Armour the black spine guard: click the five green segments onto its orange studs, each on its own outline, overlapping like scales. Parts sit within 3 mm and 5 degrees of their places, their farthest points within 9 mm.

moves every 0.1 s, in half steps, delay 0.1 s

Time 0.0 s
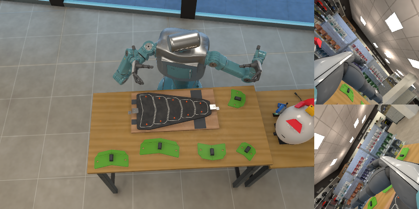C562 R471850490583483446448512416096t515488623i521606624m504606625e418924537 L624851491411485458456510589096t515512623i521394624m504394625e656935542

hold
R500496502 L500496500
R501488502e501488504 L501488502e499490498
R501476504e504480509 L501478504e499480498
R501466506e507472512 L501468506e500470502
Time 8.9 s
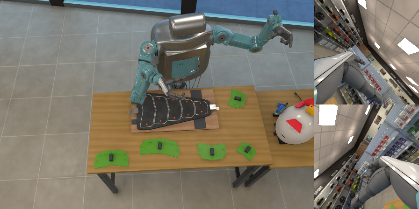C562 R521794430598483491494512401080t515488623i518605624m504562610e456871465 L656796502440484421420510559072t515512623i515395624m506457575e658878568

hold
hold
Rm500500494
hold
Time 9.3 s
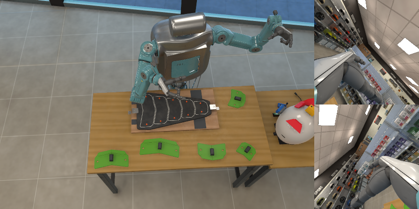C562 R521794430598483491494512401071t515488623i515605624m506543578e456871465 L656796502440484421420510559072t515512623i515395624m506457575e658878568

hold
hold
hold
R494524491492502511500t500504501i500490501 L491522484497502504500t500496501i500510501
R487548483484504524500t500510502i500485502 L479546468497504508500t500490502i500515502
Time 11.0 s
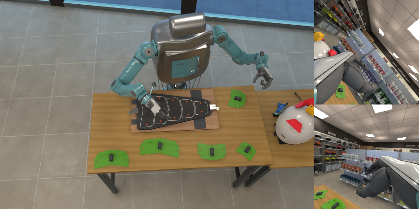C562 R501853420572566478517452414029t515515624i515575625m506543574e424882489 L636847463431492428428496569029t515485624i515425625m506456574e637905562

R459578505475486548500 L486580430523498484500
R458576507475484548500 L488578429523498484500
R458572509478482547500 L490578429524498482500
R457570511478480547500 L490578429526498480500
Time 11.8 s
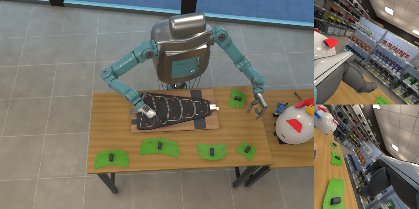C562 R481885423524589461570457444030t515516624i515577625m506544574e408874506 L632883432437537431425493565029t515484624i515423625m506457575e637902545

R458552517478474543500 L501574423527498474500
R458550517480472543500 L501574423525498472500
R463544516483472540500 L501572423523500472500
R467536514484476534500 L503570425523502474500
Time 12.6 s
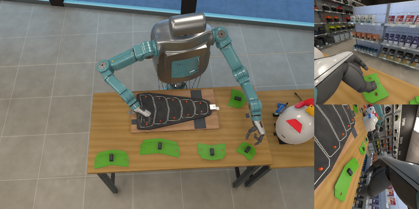C562 R466901428497582443597489480030t515516624i515577625m506544574e402868516 L633914403458577452424499565029t515484624i515423625m506457575e627890515

L502512486
L501504496500500498500
hold
hold
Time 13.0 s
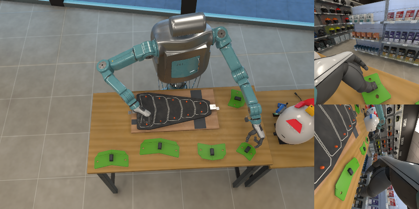C562 R466901429497582442597490480030t515516624i515577625m506544574e402868517 L634916400461580454424500565029t515484624i515423625m506457575e625886511

L497540493t500495500i500504500
L496578487t501490499i501509499m500500498
L496582489t500498500i500501500m500500499
L499560496t500495499i500504499
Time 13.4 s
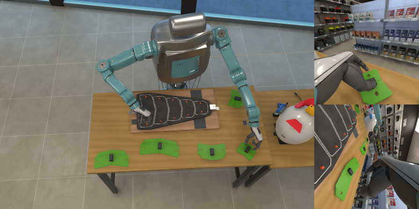C562 R466901429497582443597490480030t515516624i515577625m506544574e402868517 L633927398460580454424500565021t516478624i516428625m506457574e622887509

L500532500t501485497i501515497m500500498
Lt500497500i500503500m500500501
L500500500t499504501i499496501
Lt499510502
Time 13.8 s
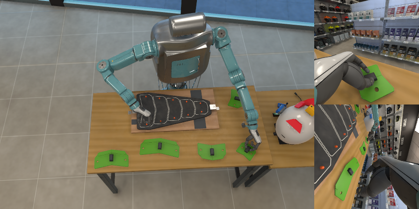C562 R466901429497582442597490480030t515516624i515577625m506544574e402868517 L633933398461579454424500565010t516471623i516435624m506457573e619887508

hold
L500506500
L500510500
L500510500
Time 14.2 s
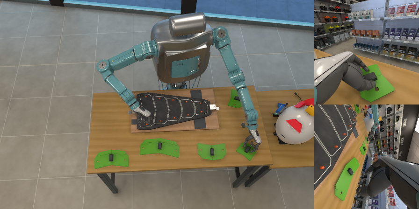C562 R466901429497582442597490480030t515516624i515577625m506544574e402868517 L633934398461580454424500565022t515479625i515427625m506457574e619887507

L500512500
L500512500
L500512500
L500500500
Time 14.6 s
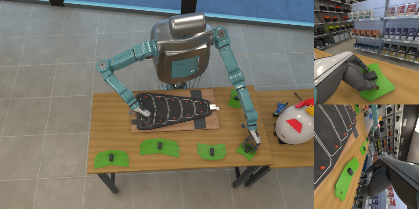C562 R466901429497582442597490480030t515516624i515577625m506544574e402868517 L633935398461579454424500565023t516480625i515427625m506457574e618886507

hold
hold
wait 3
Lt500496499i500502500
L500498502t500493499i500504500
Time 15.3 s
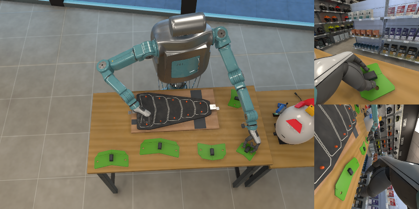C562 R466901429497582442597490480030t515516624i515577625m506544574e402868517 L633935398461580454424500565023t515479625i515427625m506457574e618886507

Lt500494500i500504500
L500498500i500504500
Lt500497500i500504500
Lt500496500i500504500
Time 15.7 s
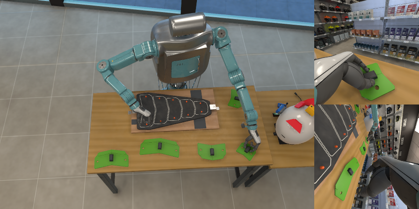C562 R466901429497582442597490480030t515516624i515577625m506544574e402868517 L633935398461580454424500565015t516473624i515431625m506457574e618887507

Lt500496500i500505500
Lt500496500i500505500
Lt499500500i500501500
Lt500493498i501507498m500500499
Lt501486495i502514495m500500497
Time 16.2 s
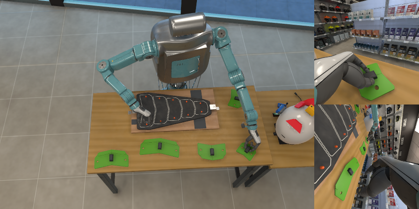C562 R466901429497582442597490480030t515516624i515577625m506544574e402868517 L633935398461580454424500565011t515471625i515434626m506457574e618887507

Lt502480493i503519493
Lm500500497
Lm500500497
Lm500500497
L500496500m500500497
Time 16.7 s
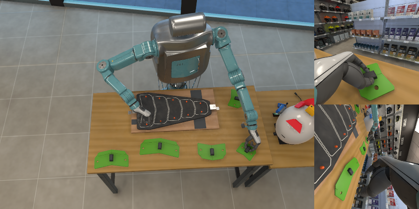C562 R466901429497582442597490480030t515516624i515577625m506544574e402868517 L633935398461580454424500565008t515469624i516436625m506456570e618887507

L500474500
L497450504m500500497
L487432516500504500500
L474428530500510500500
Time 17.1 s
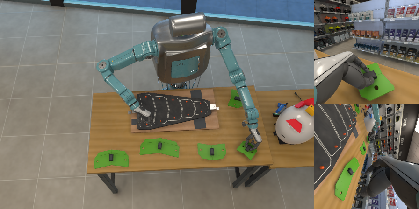C562 R466901429497582442597490480030t515516624i515577625m506544574e402868517 L632927399461580454424500565008t515469624i516436625m506456567e620887509

L459440546500516500500m500500497
L447460558500518500500
L439478568500522502500
L436490574502524502500m500499498
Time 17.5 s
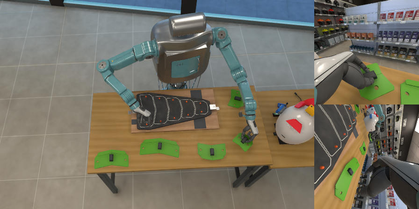C562 R466901429497582443597490480030t515516624i515577625m506544574e402868517 L623916410456580458432501573008t515469624i516436625m506456564e626894518

L434498576502526500500e524526557
L432500575500526500500e522522557
L430502577500526502500e517520554
L430502577500526502500e513518551
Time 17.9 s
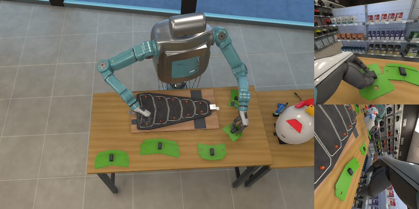C562 R466901429497582443597490480030t515516624i515577625m506544574e402868517 L608915426450580467446501584009t515469624i516436625m506455562e631900530

L432502575502526500500e512516547
L432502575502524500500e511512543
L430502575502524502500
L430500575500526502500
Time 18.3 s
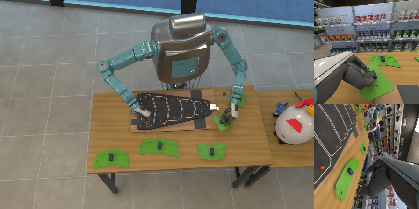C562 R466901429497582443597490480030t515516624i515577625m506544574e402868517 L593916443445580476462501592009t515469624i516436625m506455562e633904541

L432500575500526502500
L432500575500524500500
L432502575502524500500
L432506573502524500500
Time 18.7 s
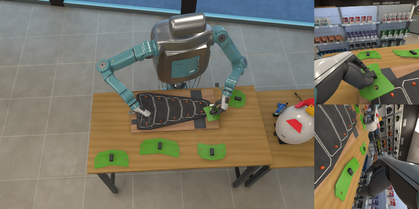C562 R466901429497582442597490480030t515516624i515577625m506544574e402868517 L578915460441580486479501598009t515469624i516436625m506455562e634906549

L440514567500522500500
L449522556500520502500
L467528537502514502500
L482528519
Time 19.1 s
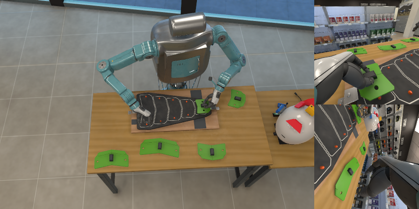C562 R466901429497582442597490480030t515516624i515577625m506544574e402868517 L566919474439579496494501600009t515469624i516436625m506455562e633908556

L493520507500502500500
hold
hold
hold
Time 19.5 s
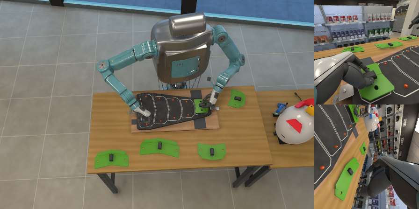C562 R466901429497582442597490480030t515516624i515577625m506544574e402868517 L564922475439579497496501600009t515469624i516436625m506455562e632909558

L502512498
L502524498
L502524500
L502518500
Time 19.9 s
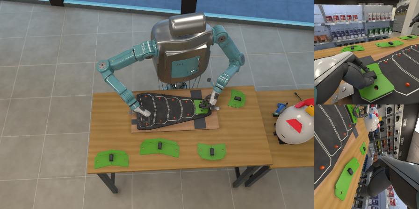C562 R466901429497582442597490480030t515516624i515577625m506544574e402868517 L565926475439579497496501600009t515469624i516436625m506455562e632909559

L500516500
L500516500
L500518500
L500522500
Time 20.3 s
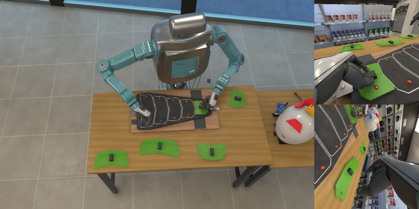C562 R466901429497582442597490480030t515516624i515577625m506544574e402868517 L565928475439579497496501600009t516469624i516436625m506455562e632909561

L500528500
L500534500
hold
L498530502505498497500
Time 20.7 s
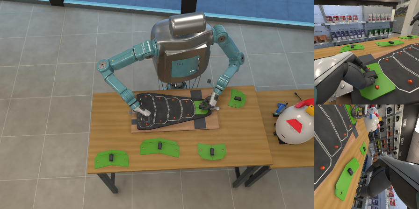C562 R466900429497582442597490480030t515516624i515577625m506544574e402868517 L565929475438578496496502600009t518470624i516437624m506455562e632909561

L498530502
hold
L498528502
L498518502
L498508502
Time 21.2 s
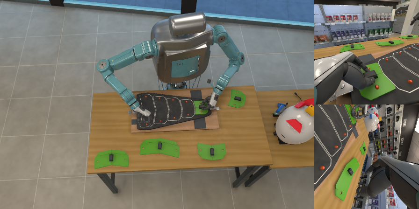C562 R466901429497582442597490480030t515516624i515577625m506544574e402868517 L565929475438579496496502600009t518470624i517437624m506455562e632909561

L498500500
L500494500
L500494500
hold
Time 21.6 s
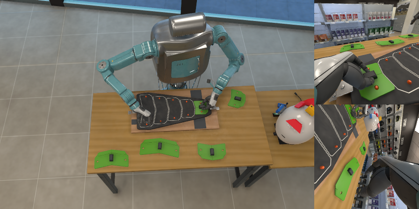C562 R466901429497582443597490480030t515516624i515577625m506544574e402868516 L565928475439579497496500600009t516470624i516437625m506455562e632909560

hold
L500500500t501490498i501509498
L500502500t501500500i500501500
Lt500501500i500499500
Lt500502500i500499500
L500500500t500502500i500498500
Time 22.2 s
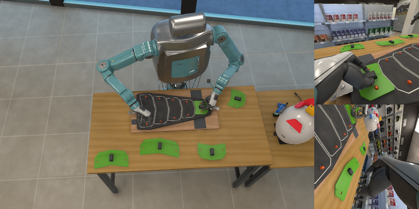C562 R466901429497582442597490480030t515516624i515577625m506544574e402868517 L565928475439579497495501600012t516472624i515435625m506455562e631909561

L500494500t500502500i500497500
L500476500t500509500i500490500m500501504
L500458500t500511500i500490500m500501506
L500442500
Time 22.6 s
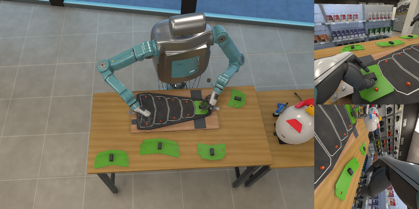C562 R466901429497582442597490480030t515516624i515577625m506544574e402868517 L565925475439579497495500600019t515477624i515429625m506456564e632909560

L500436500i500496500m500500506
L500452500m500500506
L500470500
L500486500m500500503
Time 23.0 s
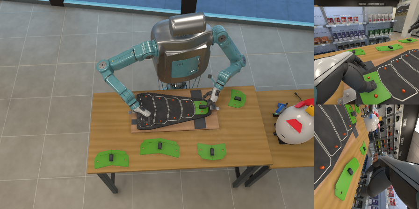C562 R466901429497582442597490480030t515516624i515577625m506544574e402868517 L565914475440580497495500600029t515484624i515423625m506457572e633907554

L500496500
Lm500500501
hold
B500500501
B500500511
B500500528
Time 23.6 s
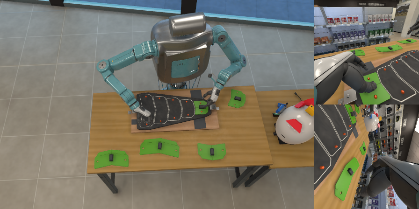C562 R466901429497582442597490480030t515516624i515577625m506544574e402868516 L565913475439579497495500600029t515484624i515423625m506457574e633907553

B500500544
B500501552
B500501552
B500500543
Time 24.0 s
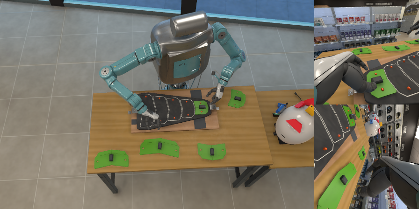C562 R483901422504582443599490492030t515516624i515577625m506544574e409868502 L576913480440579490483500599029t515484624i515423625m506457574e634907566

B500500526
hold
hold
L526500504501510498500 B500500500
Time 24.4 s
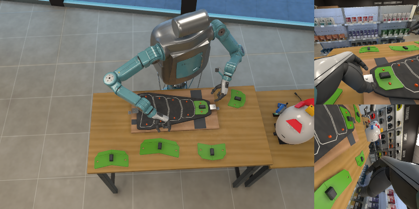C562 R496901419509582443599490501030t515516624i515577625m506544574e415868491 L583913485441579484475500597029t515484624i515423625m506457574e634907576

L555502509501520498500
L582502511501528498500
L596500513502532496500
L602498513500534496500
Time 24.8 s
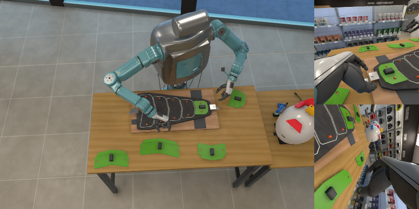C562 R496901419509582443599490501030t515516624i515577625m506544574e415868492 L593913487441580493487500599029t515484624i515423625m506457574e642900580

L602500515500536496500
L602506515500536496500
L598512514500536496500
L583526514499532497500
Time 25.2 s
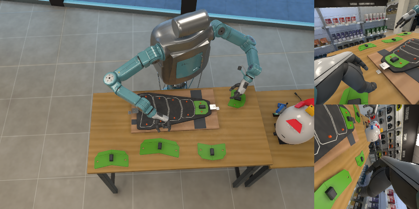C562 R496901419509582443599490501030t515516624i515577625m506544574e415868492 L616913491444582507513500599029t515484624i515423625m506457574e650890581

L565540511499524497500
L538544507501514498500
L516538504501508498500
L504522502
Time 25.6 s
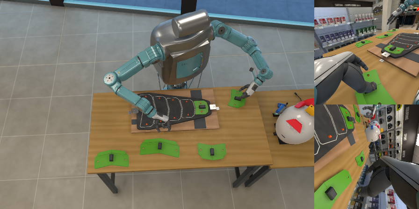C562 R496901419509582443599490501030t515516624i515577625m506544574e415868492 L630921493447583517531500595029t515484624i515423625m506457574e651889577

L502508501
hold
hold
L500522500t500498500i500502500
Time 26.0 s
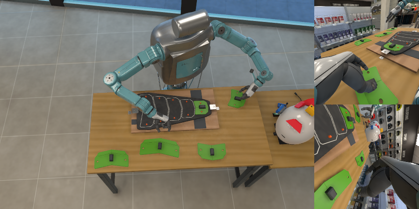C562 R496901419509582443599490501030t515516624i515577625m506544574e415868492 L631924494448583518532500595029t515484624i515423625m506457574e650890576

L500542500t500495500i500504500
L500548500
L500540500t500496500i500504500
L500528500t500497500i500504500
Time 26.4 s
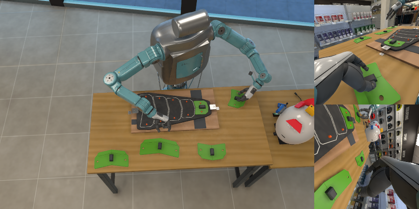C562 R496901419509582443599490501030t515516624i515577625m506544574e415868492 L631932494447583518532500595024t516480624i515426625m506457574e648892576

L498516499t500497500i500504500
L500508500t500497500i500504500
Lt500497500i500504500
L500500500t500497500i500504500
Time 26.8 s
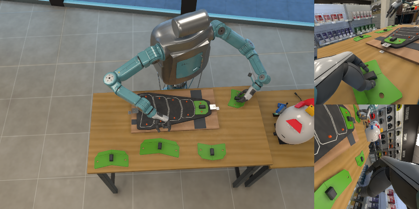C562 R496901419509582443599490501030t515516624i515577625m506544574e415868492 L631935494448583518532500595018t516477624i516431625m506457574e647894576

Lt499497500i499504500
Lt499497500i499504500
Lt500496500i500504500
Lt500496500i501505500
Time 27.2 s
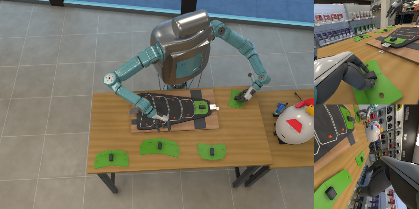C562 R496901419509582443599490501030t515516624i515577625m506544574e415868492 L631935494448583518532500595012t515473624i515435625m507457574e647894576

Lt500496500i501500500
Lt500495499i501506498m500500499
Lt501488496i502513495m500500497
Lt502482494i503520493
Lm500500497
L500494500m500500497
L498472499m500500497
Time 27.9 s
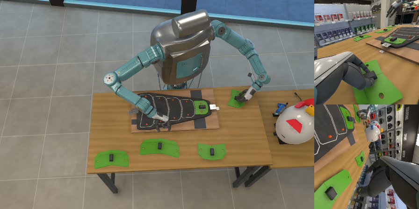C562 R496901419509582443599490501030t515516624i515577625m506544574e415868492 L631935494448583518532500595009t515471624i516438625m507456571e647894576

L494444498m500500497
L472426495500496500500i502517494m500500497
L444420488500492500500
L419440482500490500500m500500497
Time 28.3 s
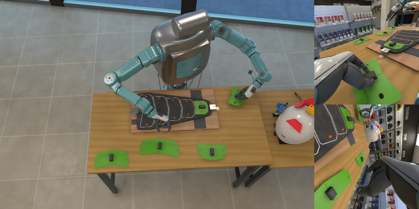C562 R496901419509582443599490501030t515516624i515577625m506544574e415868492 L628925493448584517531500595009t515471624i516438625m507456568e649891577

L401464479500490500500
L392484478499488502500m500500497
L391494477499488502500
L391500477501488503500
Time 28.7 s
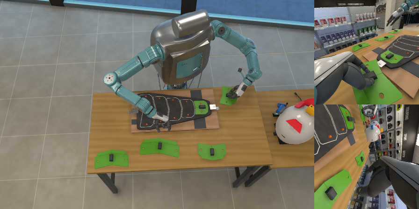C562 R496901419509582443599490501030t515516624i515577625m506544574e415868492 L608916488447584513523500597009t515471624i516438625m507456565e648893575

L391498477499486502500m500499499
L389498476500486500500
L389500476500488500500e443544449
L391500477500488500500
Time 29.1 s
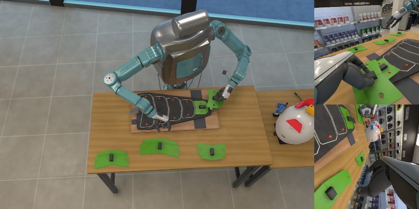C562 R496901419509582443599490501030t515516624i515577625m506544574e415868492 L584915483446584508514500599009t515471624i516438625m507455563e641900567

L391500477499486502500
L391500477499486502500
L392504478500488500500
L402512480500488500500
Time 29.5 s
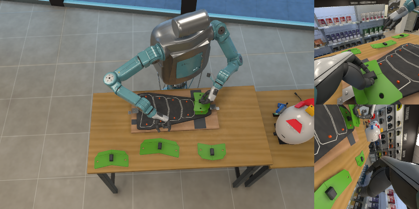C562 R496901419509582443599490501030t515516624i515577625m506544574e415868492 L560916478444583503504500600010t515471624i516438625m507455563e626909555

L417520481500490500500
L444528488500494500500
L470530494498496499500
L489520500
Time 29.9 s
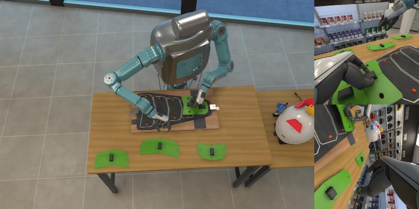C562 R496901419509582443599490501030t515516624i515577625m506544574e415868492 L542920474445583499497499600010t515471624i516438625m507455563e611913549

hold
hold
hold
hold
L501510498
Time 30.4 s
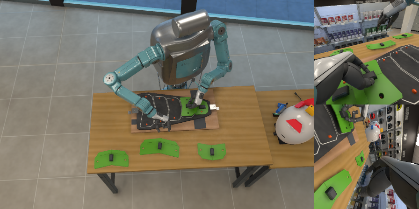C562 R496901419509582443599490501030t515516624i515577625m506544574e415868492 L541922474445583498496500600010t515471624i516438625m507455563e610914550

L501522498501500498500
L500524500
L500518500
L500516500
